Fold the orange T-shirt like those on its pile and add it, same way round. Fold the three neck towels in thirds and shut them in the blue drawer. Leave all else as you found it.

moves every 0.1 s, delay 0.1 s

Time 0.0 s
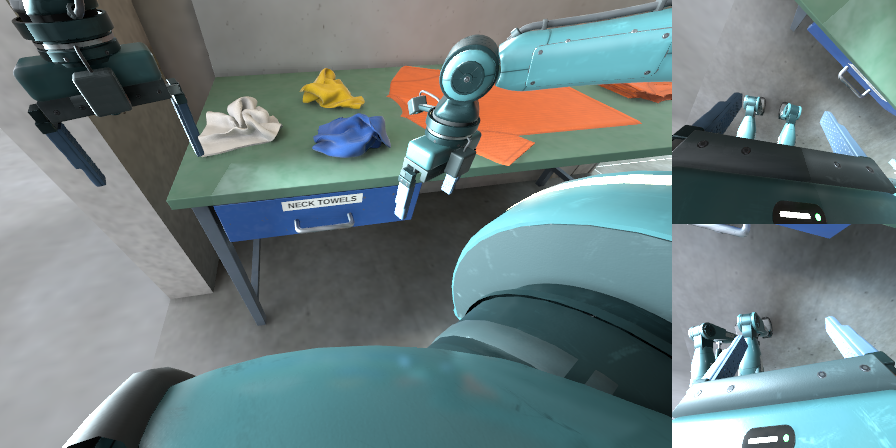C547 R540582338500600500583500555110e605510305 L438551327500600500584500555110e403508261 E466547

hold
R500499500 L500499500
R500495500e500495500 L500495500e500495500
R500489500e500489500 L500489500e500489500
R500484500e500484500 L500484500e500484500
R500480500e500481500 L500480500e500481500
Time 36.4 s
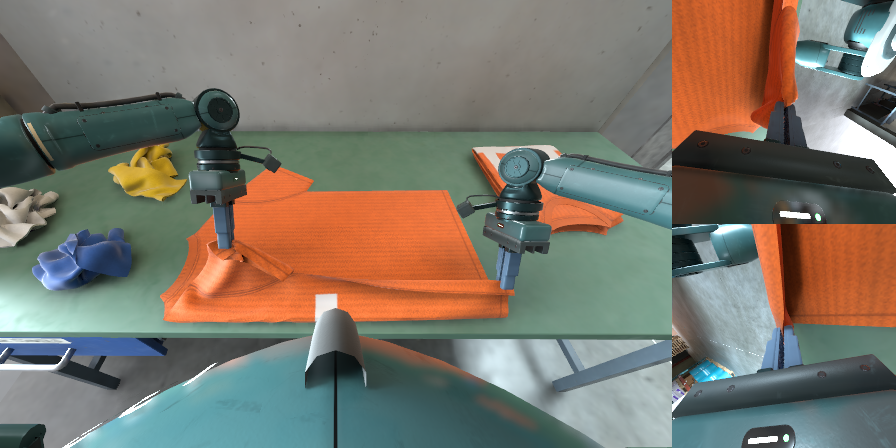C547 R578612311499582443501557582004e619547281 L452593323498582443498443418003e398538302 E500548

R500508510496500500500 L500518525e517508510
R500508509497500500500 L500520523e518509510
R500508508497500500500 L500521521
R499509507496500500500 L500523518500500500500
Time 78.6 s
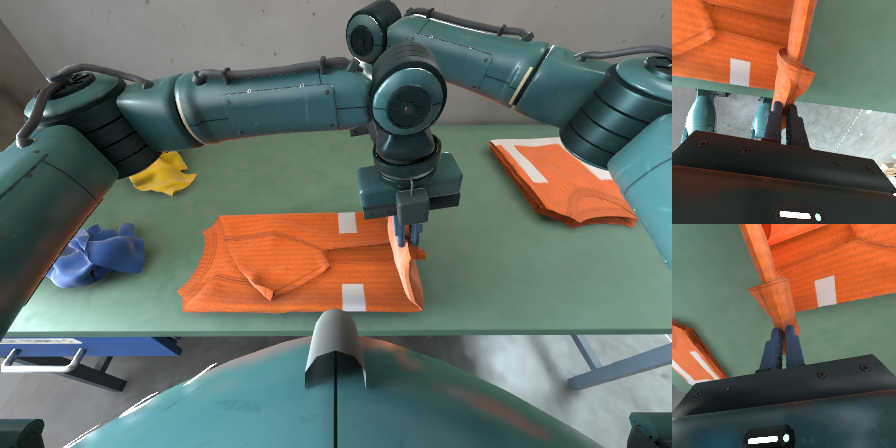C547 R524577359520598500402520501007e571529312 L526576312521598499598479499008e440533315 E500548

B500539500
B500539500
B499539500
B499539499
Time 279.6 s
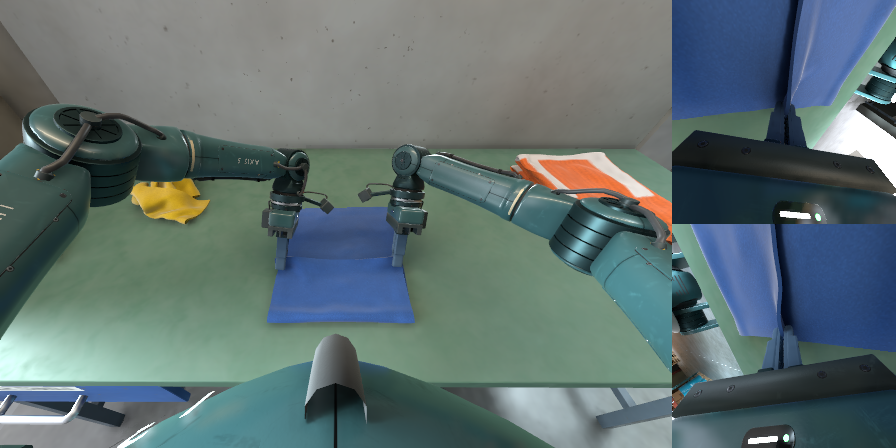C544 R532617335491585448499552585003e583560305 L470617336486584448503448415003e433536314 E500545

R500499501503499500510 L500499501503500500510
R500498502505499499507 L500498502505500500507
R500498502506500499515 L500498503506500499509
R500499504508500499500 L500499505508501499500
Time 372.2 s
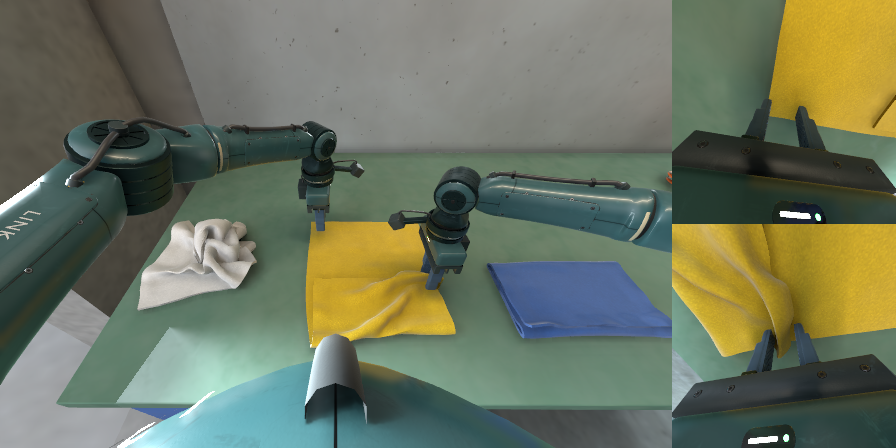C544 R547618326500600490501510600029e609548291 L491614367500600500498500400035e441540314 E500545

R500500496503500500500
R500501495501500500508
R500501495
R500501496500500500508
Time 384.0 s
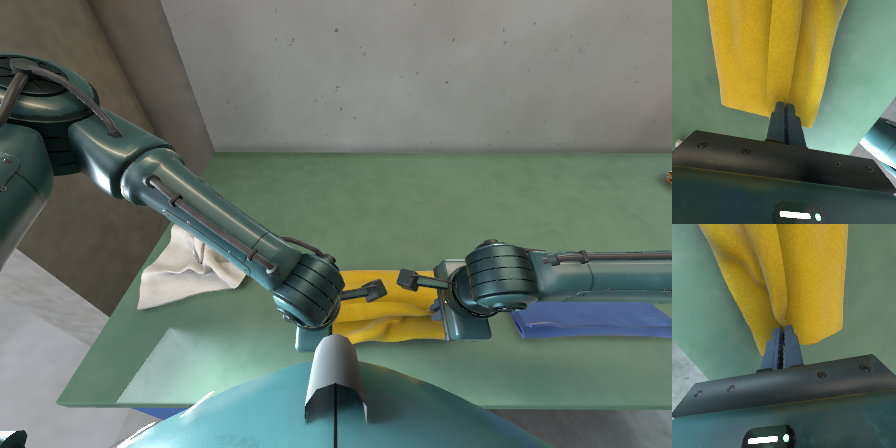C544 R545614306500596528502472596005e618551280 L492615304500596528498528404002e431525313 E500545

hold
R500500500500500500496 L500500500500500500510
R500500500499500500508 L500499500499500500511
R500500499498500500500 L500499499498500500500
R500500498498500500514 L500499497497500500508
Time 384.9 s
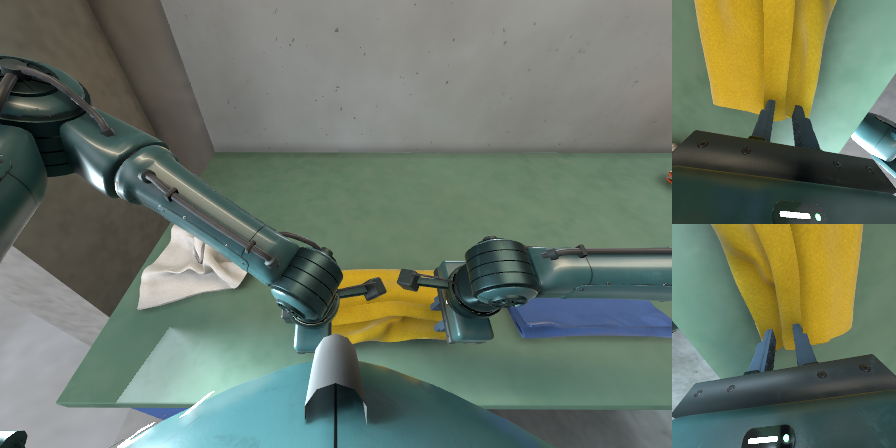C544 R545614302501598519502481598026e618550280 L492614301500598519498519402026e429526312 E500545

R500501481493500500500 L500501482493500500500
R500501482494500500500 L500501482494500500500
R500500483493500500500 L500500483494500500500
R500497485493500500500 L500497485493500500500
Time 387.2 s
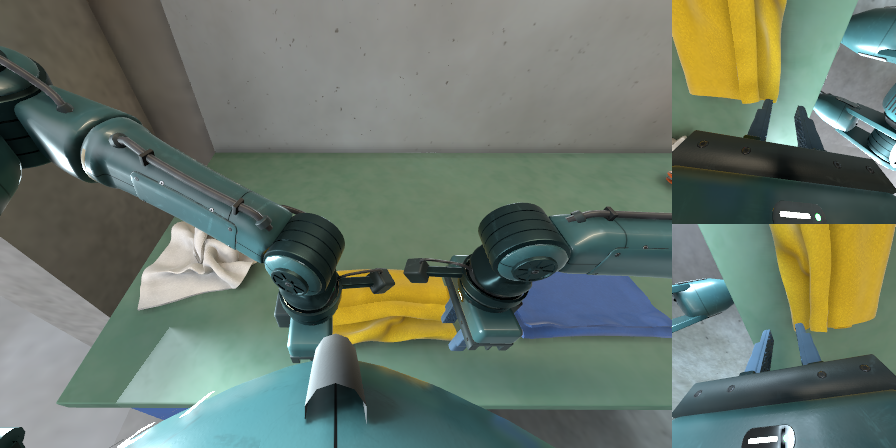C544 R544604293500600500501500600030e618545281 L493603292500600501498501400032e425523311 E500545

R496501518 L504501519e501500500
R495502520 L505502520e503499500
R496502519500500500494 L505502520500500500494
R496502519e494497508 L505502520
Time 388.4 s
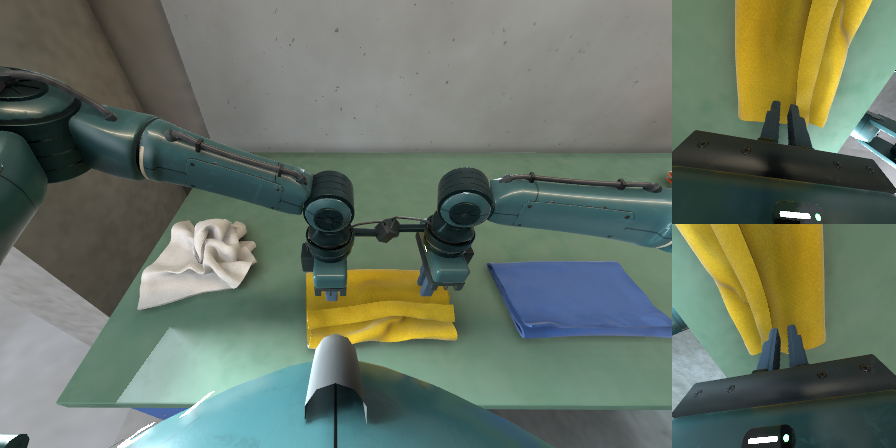C544 R540610316500600499501501600012e610548290 L498610316500600499498499400012e427529313 E500545

R500519501 L500519501
R500513493 L500513492
R500507485 L500506485e504497500
R500503480e505500495 L500502481e504495500
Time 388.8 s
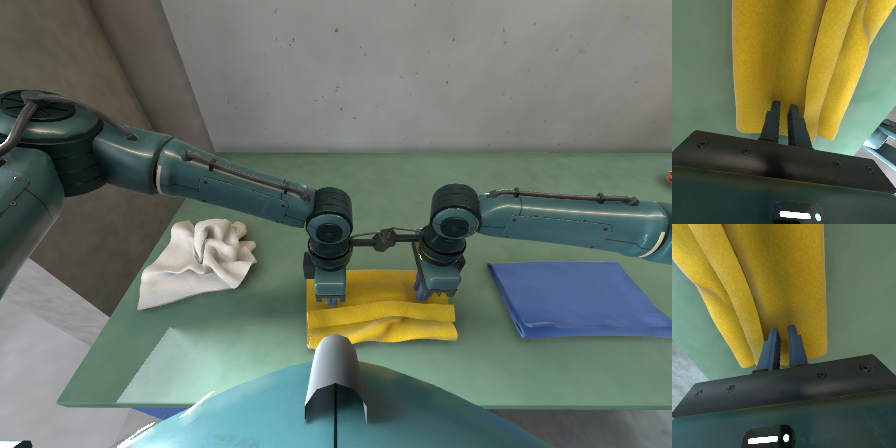C544 R540617315500600500501500600012e611550289 L498616315500600499498499400012e429532313 E500545

R501501479 L500499480e502498500
R500499478 L500498479
R500499478 L500497479
R501498479 L500495480
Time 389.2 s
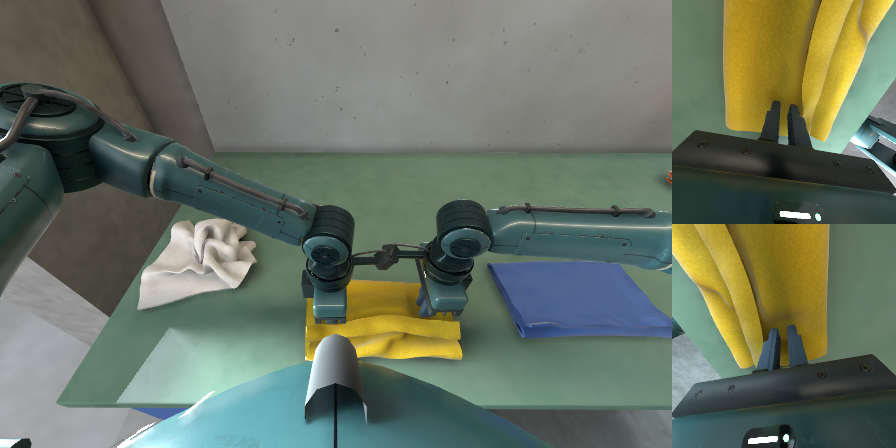C544 R540616307500600500501500600012e613550287 L498616306500600500499500400012e429531313 E500545

R501497479 L500495480
R500495479 L501495480
R500493480 L501493481
R500492484 L500492485
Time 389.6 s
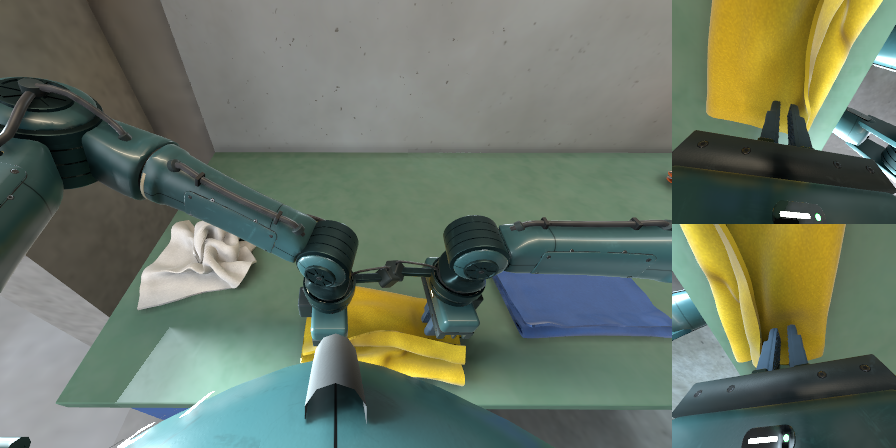C544 R540615299500600500501500600012e614550285 L498614298500600500499500400012e430530313 E500545

R500491488 L499492489
R500492492 L500493492
R500495495 L500494495
R500497498 L500497497
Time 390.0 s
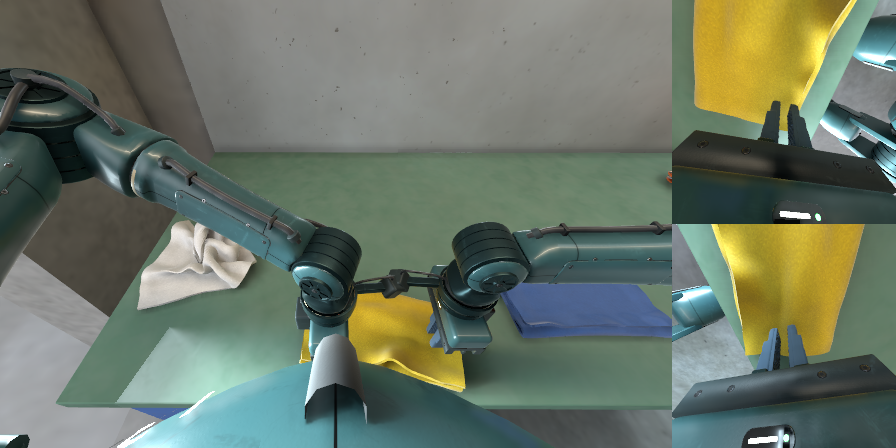C544 R540611293500600500501500600012e615549284 L498610292500600500498500400012e431527313 E500545

hold
R500500500 L500500500
hold
R500499500 L500499501
R499495501 L499495501
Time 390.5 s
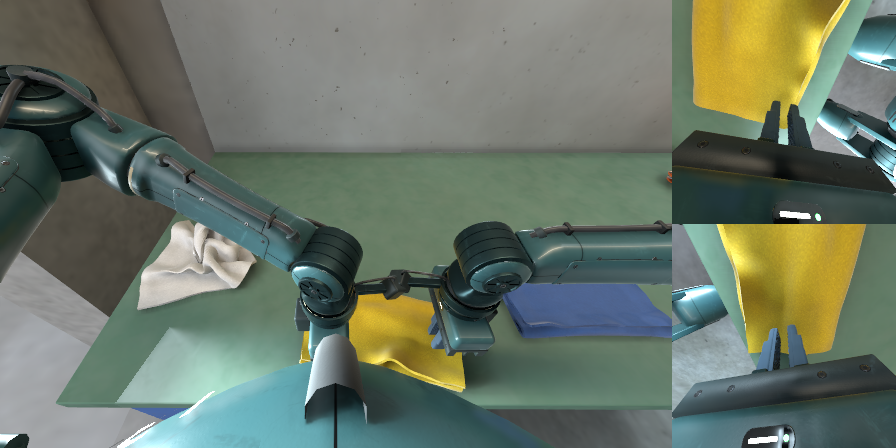C544 R540611293500600500501500600012e615549284 L498610292500600499498499400012e431527313 E500545

R499490502500500500506 L498490503500499500506
R498484505 L495484505501498500500
R497480509500500500511 L491480509501497501507e488484495
R493480517 L484482515500495501500e479486493
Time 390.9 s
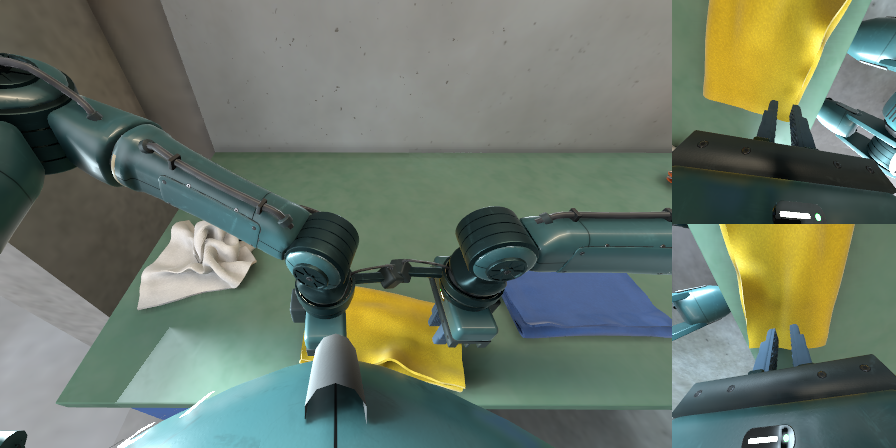C544 R540605294500600500501500600022e615547285 L496604294500600500501500400022e428525312 E500545

R490482524500500500505 L477485520500492500500e470490490
R487486530 L472490523500491500500
R486490532 L471493523500491500507
R485493533 L470495523500492500500
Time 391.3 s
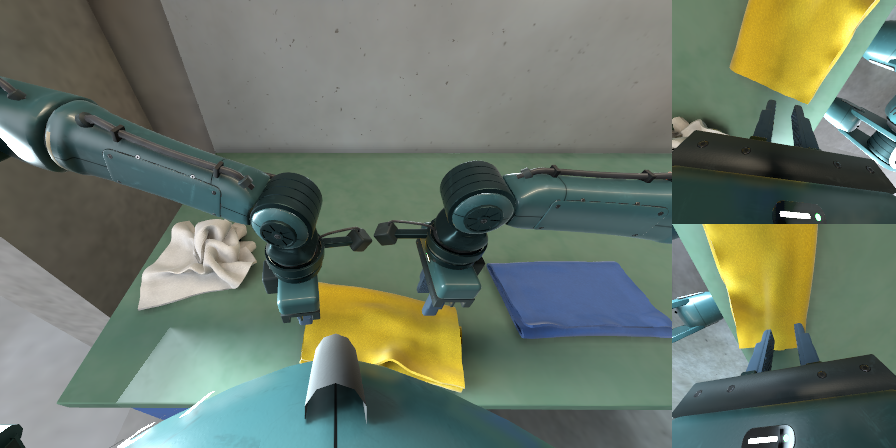C544 R535598307500600500501500600029e608543292 L484599304500600500514500401030e413521307 E500545

R485495533 L470496523500493500500
R485496533e481496515 L470498523500494501500
R485497533e479495515 L470499522500495501500
R486498529e483496512 L473499519500495500500
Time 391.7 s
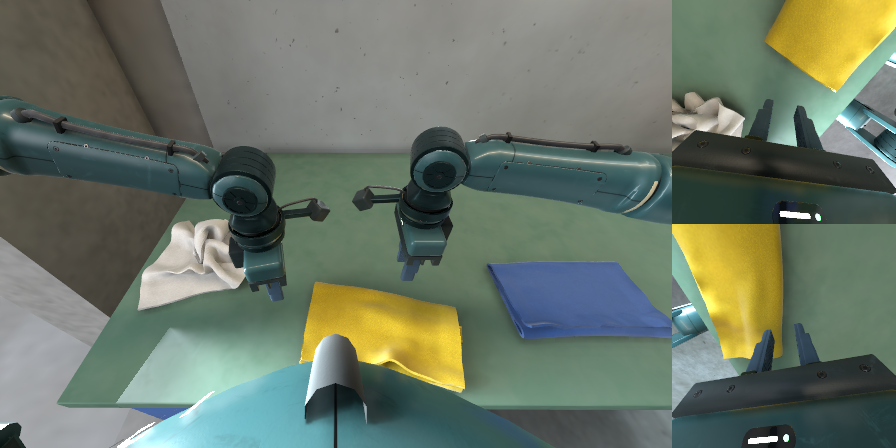C544 R528596322500600499501501600029e600542299 L471597314500600500523500403030e400521301 E500545

R489499524500500500511 L478499516500496500505
R492499518 L484500512500497501500
R494500513 L489500508
R497500507 L494500505500499500500
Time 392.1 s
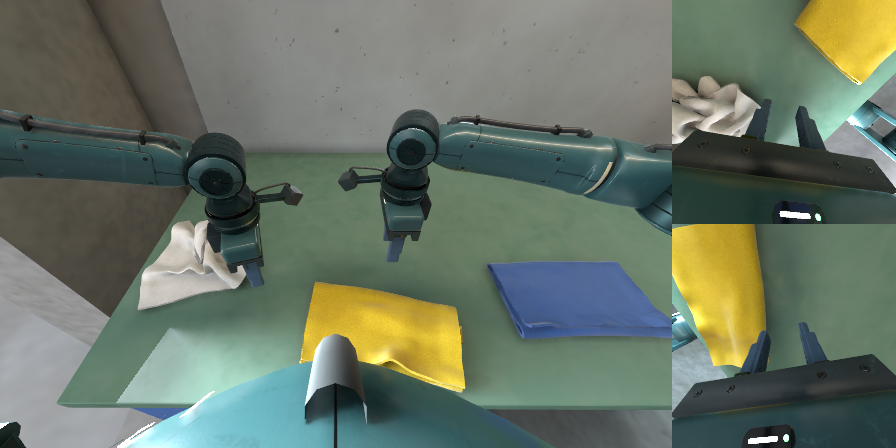C544 R524596330500600499501501600040e594541303 L464597319499600500527500404035e395522297 E500545

hold
hold
hold
B500502500
B500507500
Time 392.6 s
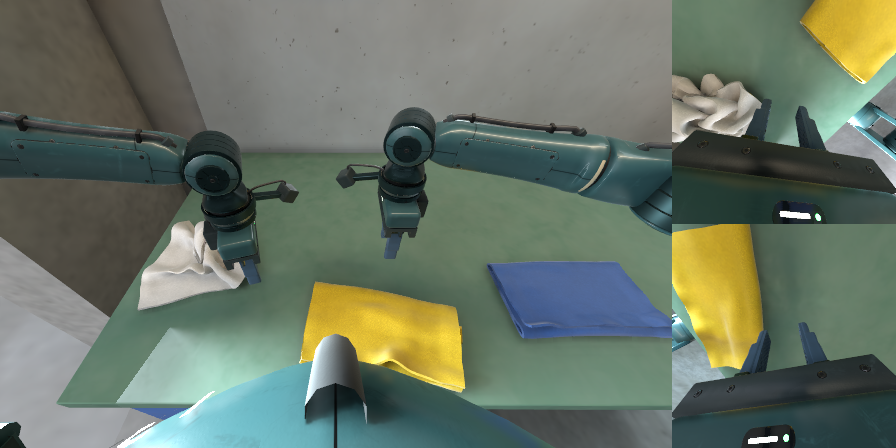C544 R524596331500600499501501600040e594541303 L463597320500600500528500404035e395522297 E500545

B499515500
B499522500
B499527500
B499531500
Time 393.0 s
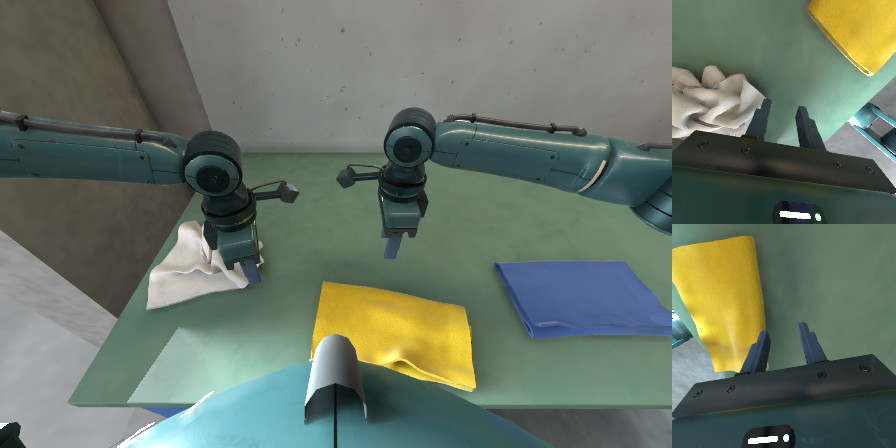C544 R524596331500600500501500600040e592541303 L463597320500600500528500404035e393522297 E500545

B499533500
B499531500
B499527500
B499523500
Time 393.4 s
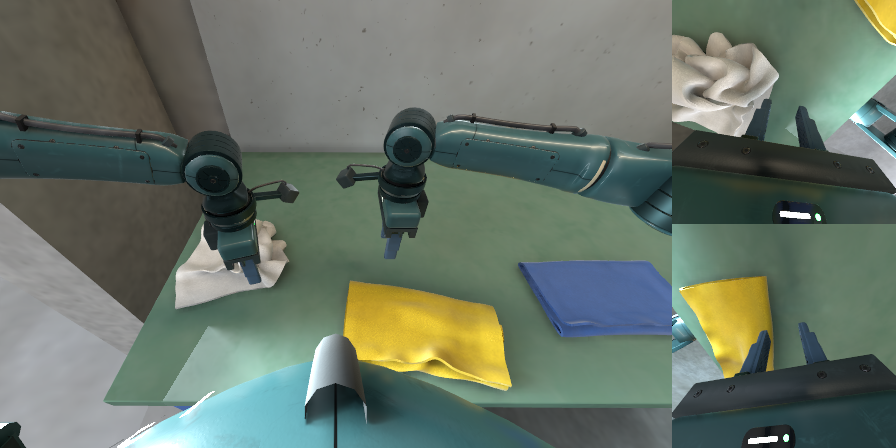C544 R524596331500600499501501600040e594541303 L464597320500600500528500404035e395522297 E500545

B500517500
B500509500
hold
B500500500
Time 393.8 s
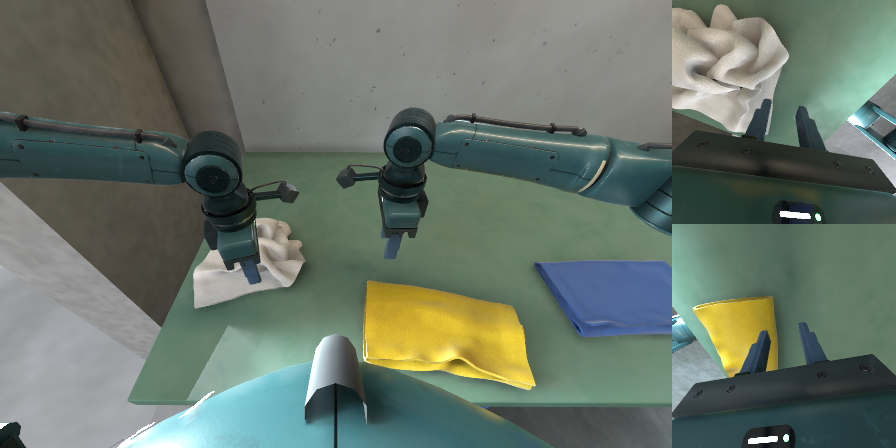C544 R524596331500600499501501600040e594541303 L464597320500600500528500404035e395522297 E500545

B500501500
B500503500
B500504500
B500505500
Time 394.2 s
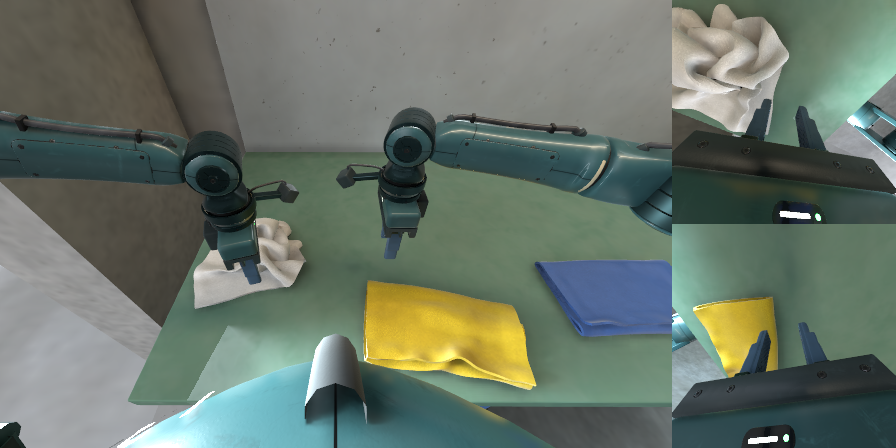C544 R524596331500600499501501600040e594541303 L463597320500600500528500404035e395522297 E500545

B499506500
B499506500
B500507500
B500508500
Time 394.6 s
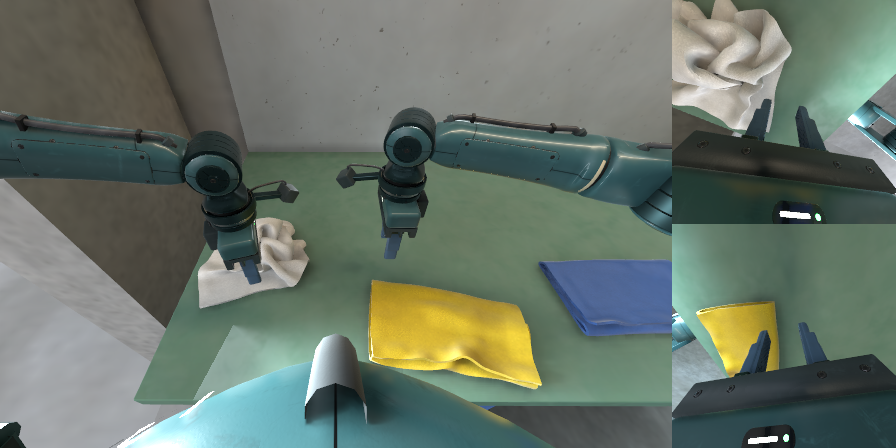C544 R524596331500600499501501600040e594541303 L463597320500600500528500404035e395522297 E500545

B500508500
B500508500
B500509500
B499510500
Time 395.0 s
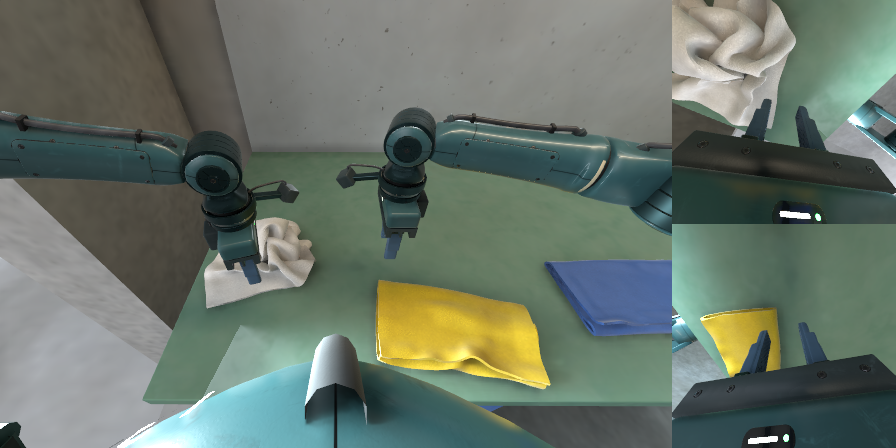C544 R524596331500600499501501600040e593541303 L463597320500600500528500404035e394522297 E500545

B499510500
R500500500 B500511500
B500511500
B500511500
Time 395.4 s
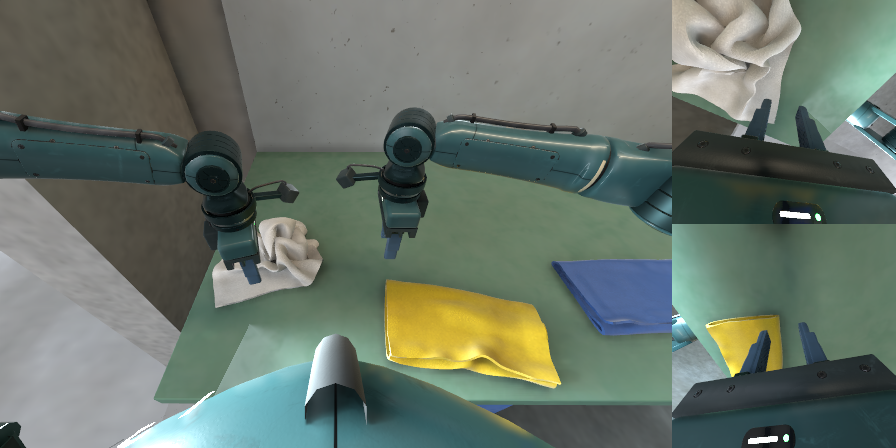C544 R524596331500600500501500600040e594541303 L463597320500600500528500404035e395522297 E500545

B499510500
B499510500
B500511500
B500511500
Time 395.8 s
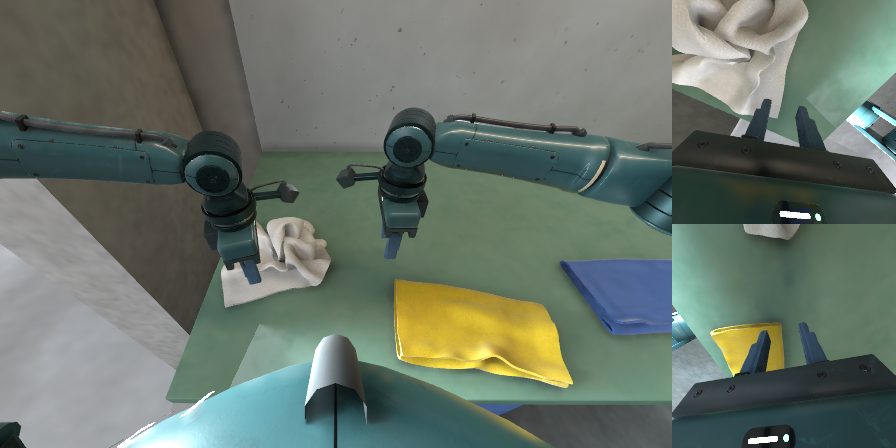C544 R524596331500600499501501600040e594541303 L463597320500600500528500404035e395522297 E500545

B500510500
B500510500
B500509500
B499509500
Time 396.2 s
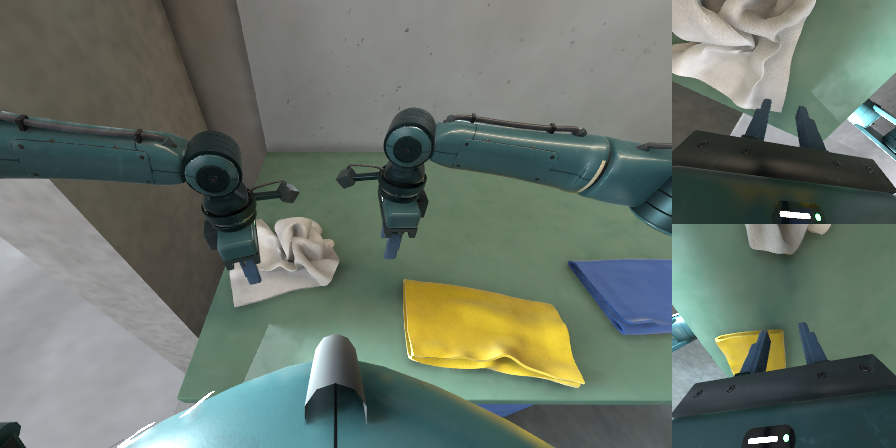C544 R524596331500600499501501600040e593541303 L463597320500600500528500404035e394522297 E500545

B499508500
B500507500
B500507500
B500506500
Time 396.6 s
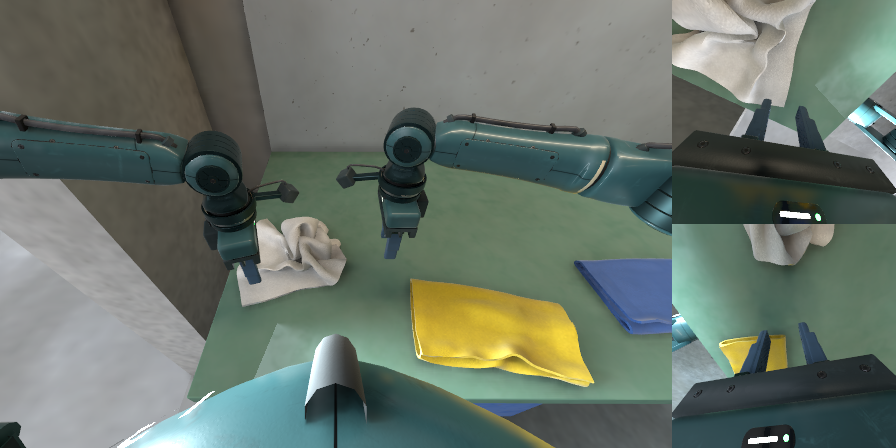C544 R524596331500600500501500600040e593541303 L463597320500600500528500404035e394522297 E500545

B500505500
B500504500
B500504500
hold
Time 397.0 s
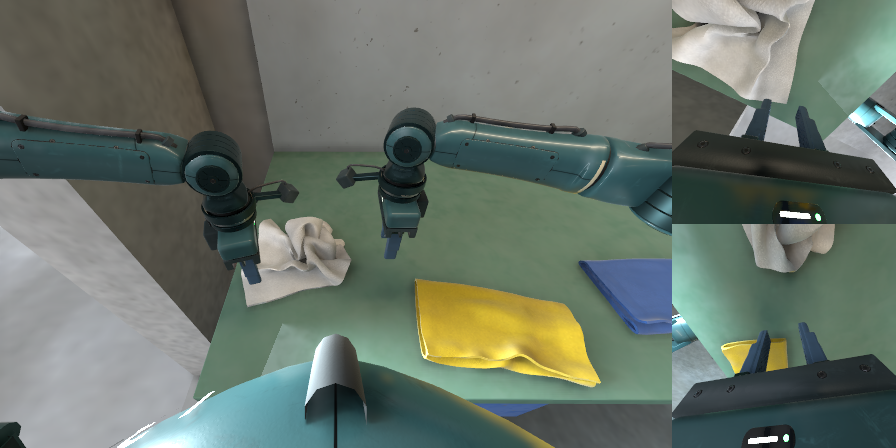C544 R524596331500600499501501600040e594541303 L463597320500600500528500404035e394522297 E500545

B500502500
hold
hold
hold
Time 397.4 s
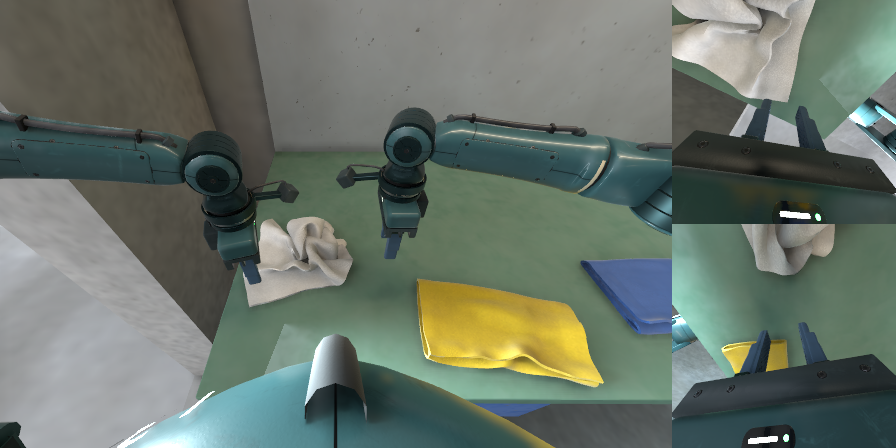C544 R524596331500600499501501600040e594541303 L463597320500600500528500404035e395522297 E500545

hold
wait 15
R498500499500501500500 L499500503500503500500
R497500498500503500500 L499500506500506500500
R494500497500504500500 L498499510500509500500
